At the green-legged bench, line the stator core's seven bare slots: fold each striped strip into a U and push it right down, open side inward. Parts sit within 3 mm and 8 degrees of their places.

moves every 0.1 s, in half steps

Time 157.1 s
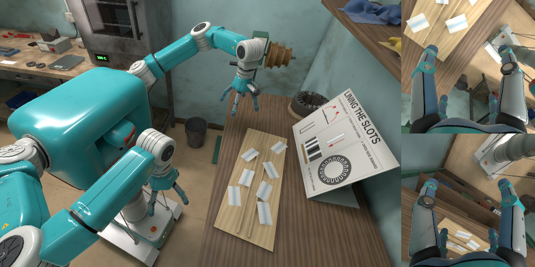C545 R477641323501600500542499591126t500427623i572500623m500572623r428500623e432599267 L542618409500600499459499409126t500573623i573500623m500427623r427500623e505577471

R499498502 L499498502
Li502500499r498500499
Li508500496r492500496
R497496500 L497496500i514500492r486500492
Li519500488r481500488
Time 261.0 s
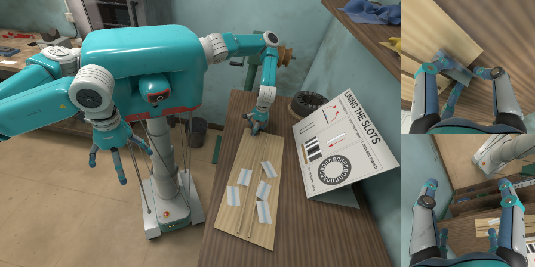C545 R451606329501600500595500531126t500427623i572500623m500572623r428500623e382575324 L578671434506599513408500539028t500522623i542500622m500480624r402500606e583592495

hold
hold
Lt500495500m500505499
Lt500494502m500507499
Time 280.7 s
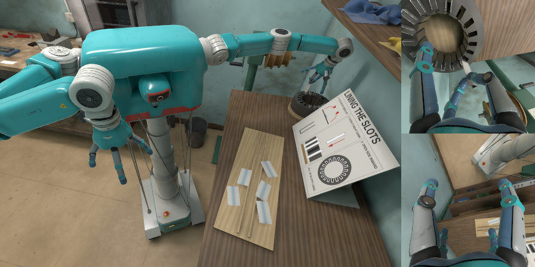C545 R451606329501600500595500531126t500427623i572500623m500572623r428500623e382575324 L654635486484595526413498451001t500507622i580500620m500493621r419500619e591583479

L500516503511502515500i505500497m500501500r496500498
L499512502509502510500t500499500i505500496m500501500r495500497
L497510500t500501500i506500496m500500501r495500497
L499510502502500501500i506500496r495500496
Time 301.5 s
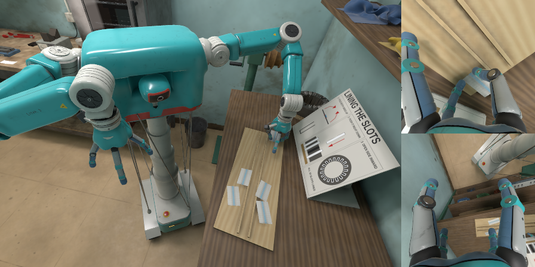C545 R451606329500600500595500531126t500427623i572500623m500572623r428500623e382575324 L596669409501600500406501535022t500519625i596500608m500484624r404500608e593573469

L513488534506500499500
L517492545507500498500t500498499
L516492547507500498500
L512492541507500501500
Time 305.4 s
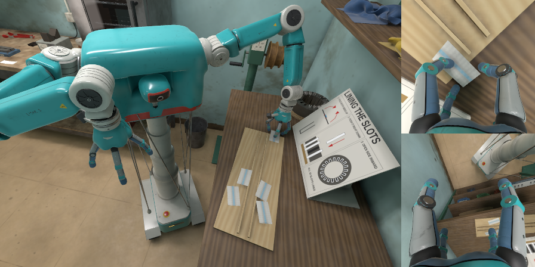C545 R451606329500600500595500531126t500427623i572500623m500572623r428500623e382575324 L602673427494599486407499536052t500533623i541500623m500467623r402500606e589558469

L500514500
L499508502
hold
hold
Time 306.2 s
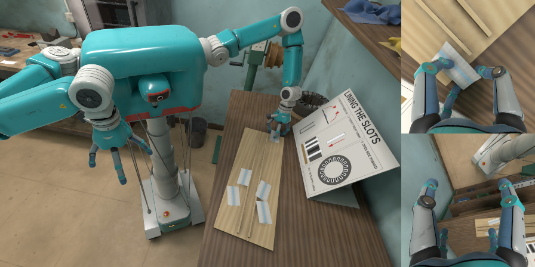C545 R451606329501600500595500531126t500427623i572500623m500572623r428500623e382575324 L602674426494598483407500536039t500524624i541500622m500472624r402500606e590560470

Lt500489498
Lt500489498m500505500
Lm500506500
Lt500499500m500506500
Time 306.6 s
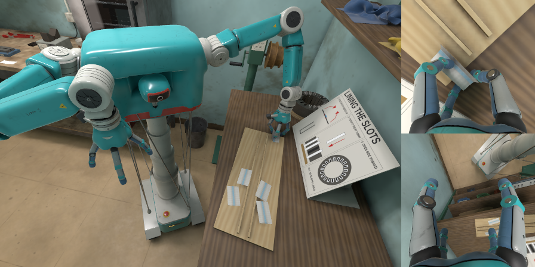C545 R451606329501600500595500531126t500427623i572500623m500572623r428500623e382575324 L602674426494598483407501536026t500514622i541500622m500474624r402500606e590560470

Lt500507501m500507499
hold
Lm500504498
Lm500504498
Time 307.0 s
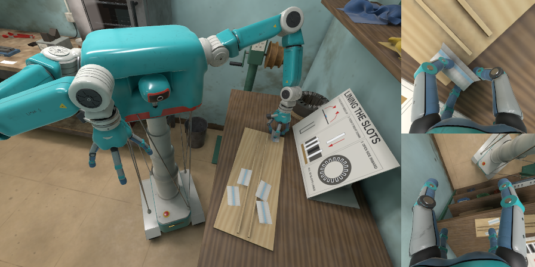C545 R451606329501600500595500531126t500427623i572500623m500572623r428500623e382575324 L602674426494598483407501536029t500521623i541500622m500478624r402500606e590560470

Lt500501500
Lm500502498
hold
Lm500500499
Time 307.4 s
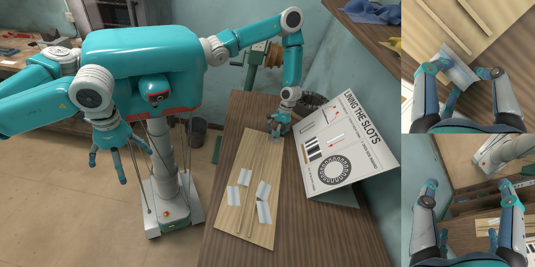C545 R451606329501600500595500531126t500427623i572500623m500572623r428500623e382575324 L602674426494598483407500536029t500522623i541500622m500480622r402500606e590560470

Lm500499501
Lm500498502
Lm500499502
hold
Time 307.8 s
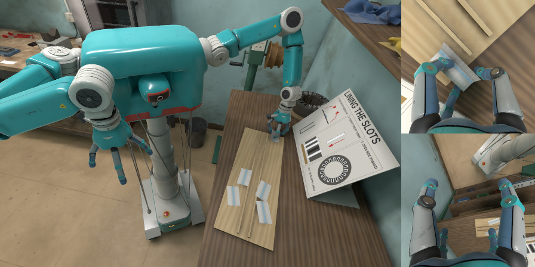C545 R451606329501600500595500531126t500427623i572500623m500572623r428500623e382575324 L602674426494598483407500536031t500522623i541500622m500478624r402500606e590560470

L497498503513500497500
L497494500524502494500m500501499
L497492500526502490500m500502498
L497492500526500490500
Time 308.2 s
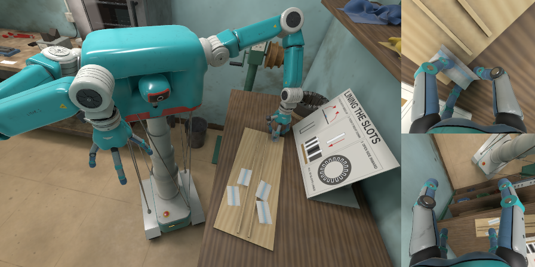C545 R451606329500600500595500531126t500427623i572500623m500572623r428500623e382575324 L602673426498600494407500536030t500522623i541500622m500478623r402500606e590561470

L497490500527500489500
L497490500527500489500
L500492500522500492500t500499500
L499494502518500494500m500500501
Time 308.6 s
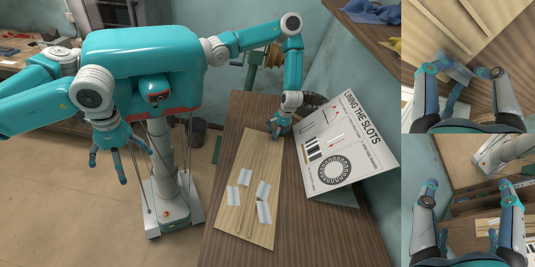C545 R451606329501600500595500531126t500427623i572500623m500572623r428500623e382575324 L602671426504599512407499536030t500522623i541500622m500479622r402500606e592566470

L500496503t500498500m500499501
Lm500499502
Lm500500501
Lm500501500
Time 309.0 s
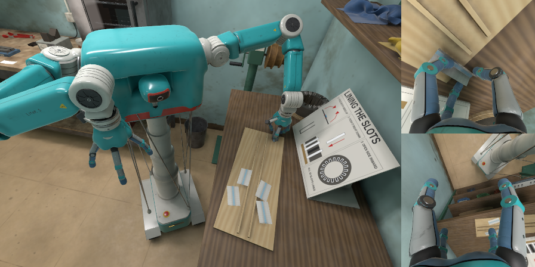C545 R451606329501600500595500531126t500427623i572500623m500572623r428500623e382575324 L602670426505599515407499536030t500521623i542500622m500477624r402500606e592567470

Lt500500499m500502498
Lt500493499m500507498
Lt500492500m500506499
Lt500494501m500505500
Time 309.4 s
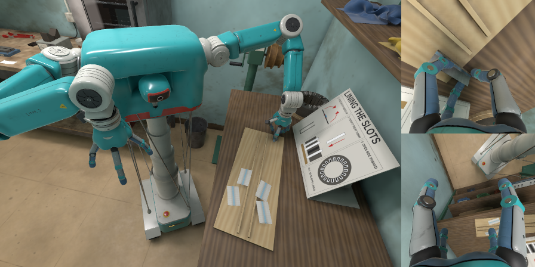C545 R451606329501600500595500531126t500427623i572500623m500572623r428500623e382575324 L602670426505599515407499536020t500515623i542500622m500482623r402500606e592567470

Lt500493500m500505500
hold
Lt500496499m500505500
Lt500500499m500505500
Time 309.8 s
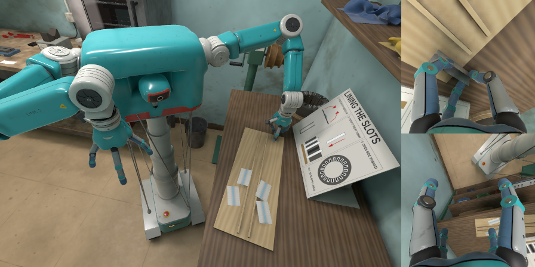C545 R451606329501600500595500531126t500427623i572500623m500572623r428500623e382575324 L602670426505599515407499536014t500511624i542500622m500484624r402500606e592567470

Lt500504498m500505499
Lt500504497m500504498
Lt500504497m500501498
hold
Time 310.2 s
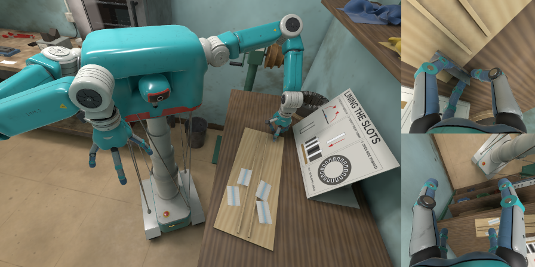C545 R451606329501600500595500531126t500427623i572500623m500572623r428500623e382575324 L602670426505599515407499536017t500517621i542500622m500486623r402500606e592567470

Lt500499502m500496499
Lm500496500
Lm500496500
Lm500499500
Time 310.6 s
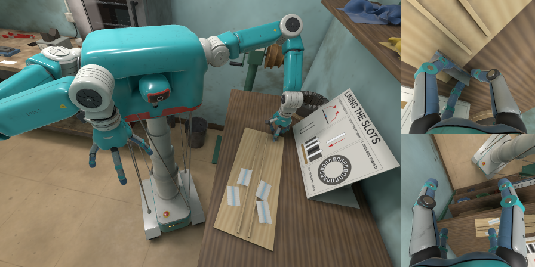C545 R451606329501600500595500531126t500427623i572500623m500572623r428500623e382575324 L602670426505599515407499536020t500516623i542500622m500482623r402500606e592567470

Lt500499500m500502500
Lt500498500
Lm500503500
L502498504497500500500m500503500
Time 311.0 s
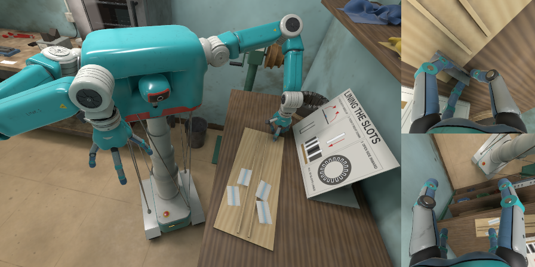C545 R451606329501600500595500531126t500427623i572500623m500572623r428500623e382575324 L602670426505599514407499536017t500514623i542500622m500484623r402500606e592567470

L502498504493500502500t500499499m500504499
L500498503492500504500m500505499
L499496502490500502500t500500499m500505499
L498496496490500502500t500501499
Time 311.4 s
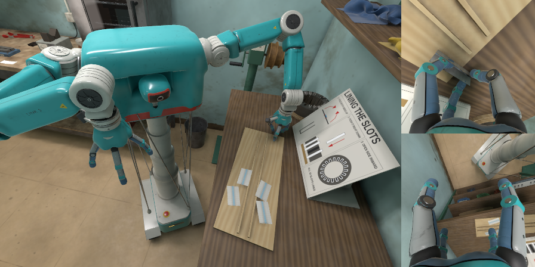C545 R451606329500600500595500531126t500427623i572500623m500572623r428500623e382575324 L602670426503600508407500536014t500515623i542500623m500487623r402500606e591564470

L495496488492500504500m500502499
L491498477492500504500t500501500m500499499
L489498473493500502500t500500501m500497500
L489498473t500499502m500495500
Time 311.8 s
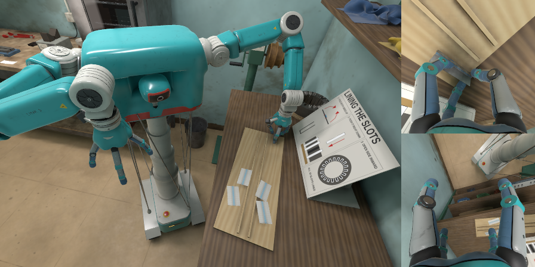C545 R451606329500600500595500531126t500427623i572500623m500572623r428500623e382575324 L600670421501600503407500536017t500516623i541500623m500485623r402500606e591565470

L491498480497500500500t500497501m500495500
Lt500498500m500497500
Lt500499499m500501500
Lm500503500
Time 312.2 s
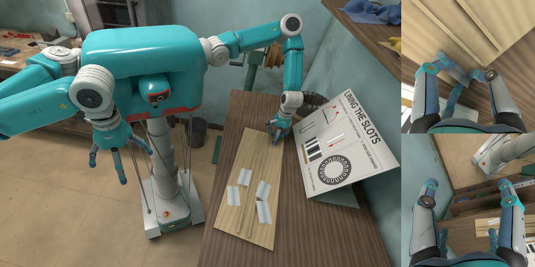C545 R451606329500600500595500531126t500427623i572500623m500572623r428500623e382575324 L599670419501600502407500536019t500514624i542500623m500482623r402500606e592567470

Lt500501499
Lm500504500
Li503500500m500505500
Li511500500
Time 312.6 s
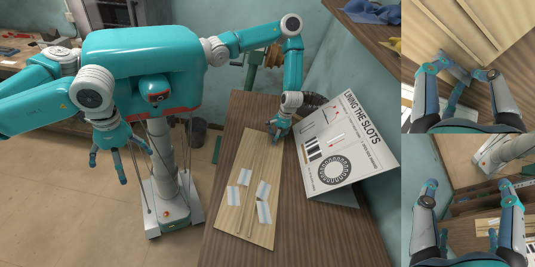C545 R451606329500600500595500531126t500427623i572500623m500572623r428500623e382575324 L599671419501600502407500536017t500516623i543500623m500486624r402500606e592567470

Lm500504500
Lt500498500i511500500m500502499
Li511500499m500500499
Lt500497500i511500498m500496500
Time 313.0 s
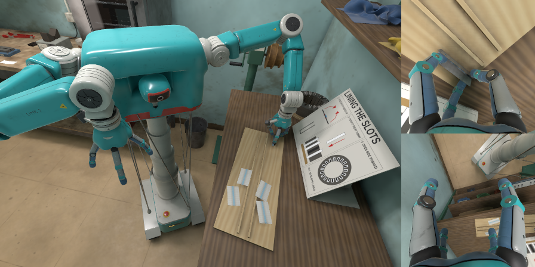C545 R451606329500600500595500531126t500427623i572500623m500572623r428500623e382575324 L599671419501600502407500536014t500515623i557500623m500487623r402500606e592567470

Li511500498m500495500
Li511500498m500495500
Lt500500499i511500497m500499500
Lt500501500i511500497m500501500
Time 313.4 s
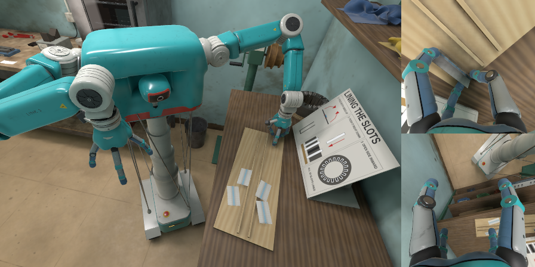C545 R451606329500600500595500531126t500427623i572500623m500572623r428500623e382575324 L599671419501600502407500536018t500513623i570500620m500482623r402500606e592567470

Lt500502500i510500496m500503500
Li510500496
Li509500496
hold
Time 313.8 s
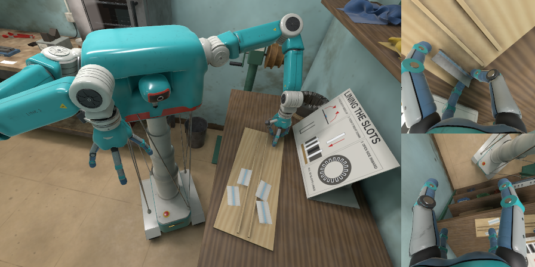C545 R451606329500600500595500531126t500427623i572500623m500572623r428500623e382575324 L599671419501600502407500536018t500515623i581500616m500484624r402500606e592567470

Li505500498
L499498502496500502500t500499500i504500498
L499500502491500505500i504500498m500502499
L500502503485500506500t500498500i504500498
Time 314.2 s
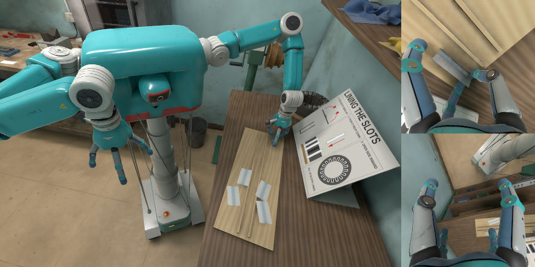C545 R451606329500600500595500531126t500427623i572500623m500572623r428500623e382575324 L599671419498600497407499536017t500515623i586500614m500485623r402500606e592565470

L502500504485500506500m500503498
L499500504486500507500t500498499i503500499
L500498503484500507500t500499499i503500498
L500498503485498506500t500500499i503500498m500501500
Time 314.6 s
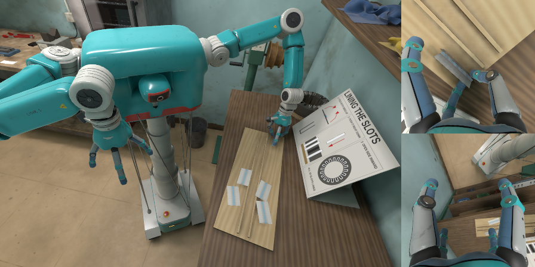C545 R451606329500600500595500531126t500427623i572500623m500572623r428500623e382575324 L599671419494599486407499536014t500514623i589500612m500486622r402500606e590562470

L502498504486498504500t500502499i503500498m500499501
L500498503489500504500t500502500m500499502
Lt500502501i503500498m500498502
Lt500500501i503500498m500499501
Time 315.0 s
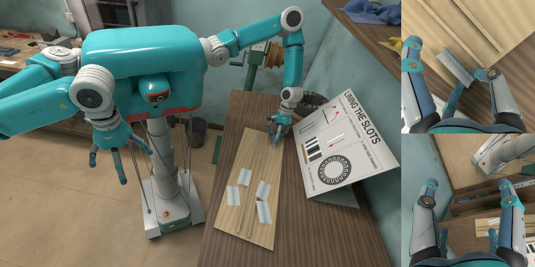C545 R451606329500600500595500531126t500427623i572500623m500572623r428500623e382575324 L599671419492598480407499536019t500516623i591500611m500484624r402500606e590560469

Li503500498m500500499
Li503500498m500501499
Lt500498500i504500498m500503499r501500501
Lt500498499m500503499r502500502
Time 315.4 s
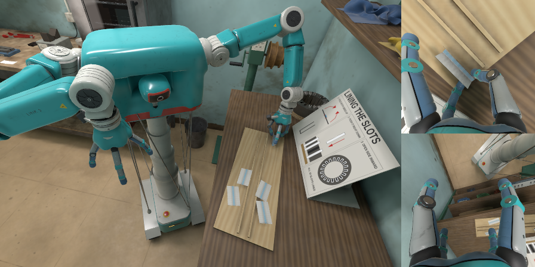C545 R451606329500600500595500531126t500427623i572500623m500572623r428500623e382575324 L599671419492598480407499536017t500515624i595500609m500485624r402500607e590560469

Lt500495497i501500500m500508496r503500503
Lt500493496i496500503m500511494r505500504
Li495500504m500509495r505500504
Li495500504m500504499r505500504
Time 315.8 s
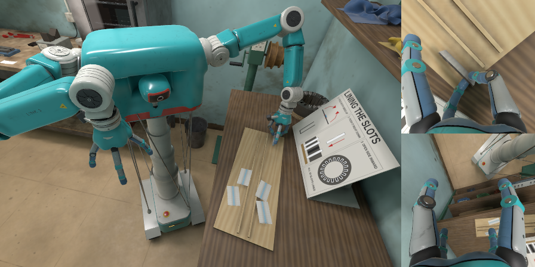C545 R451606329500600500595500531126t500427623i572500623m500572623r428500623e382575324 L599671419492598480407499536003t500510620i592500611m500493619r407500611e590560469

Li495500504m500501500r505500504
Li495500504r505500504
Li494500504m500501500r506500504
Lt500499500i494500504r506500504
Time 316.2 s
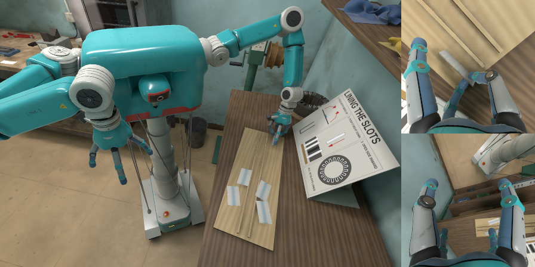C545 R451606329500600500595500531126t500427623i572500623m500572623r428500623e382575324 L599671419492598480407499536003t500509620i586500616m500493620r413500616e590560469

Li494500503r506500504
Lt500498500i494500503m500502499r506500503
Li494500503r506500503
Lr506500503
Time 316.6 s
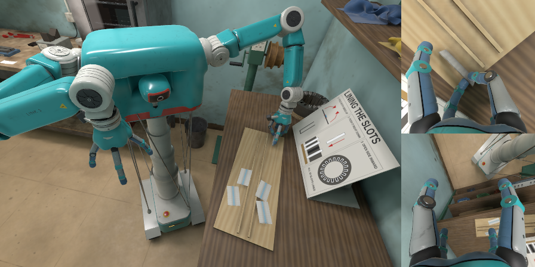C545 R451606329500600500595500531126t500427623i572500623m500572623r428500623e382575324 L599671419492598480407499536002t500509621i579500620m500493620r420500620e590560469

Li496500502m500503499r505500502
Lt500498499i497500502r504500502
hold
hold
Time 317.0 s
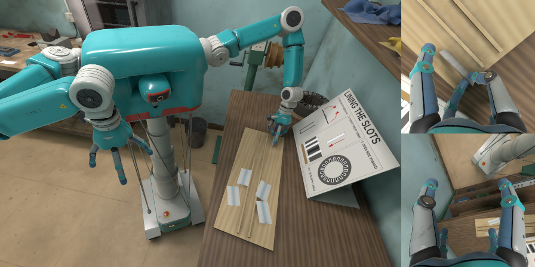C545 R451606329500600500595500531126t500427623i572500623m500572623r428500623e382575324 L599671419492598480407499536002t500508621i576500621m500493620r424500621e590560469

L502486501501500498500t500496498m500505498
L502472501t500494497m500508496r500500501
L503456505501500498500t500493497m500509495
L507446511503500500500
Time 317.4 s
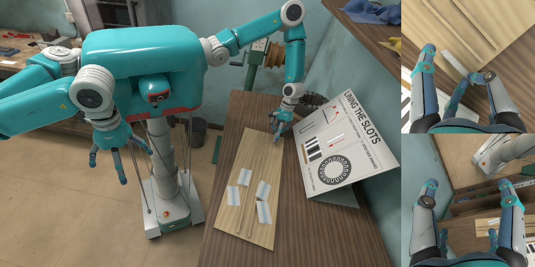C545 R451606329500600500595500531126t500427623i572500623m500572623r428500623e382575324 L600665420493598481407500536000t500507621i576500622m500494620r424500622e588554468

L514442514504500498500t500495497m500507496r499500499
L516442518504500498500t500496498m500506497r497500498
L517450520t500497499m500504499r498500499
L516460518t500498499m500502499r501500500
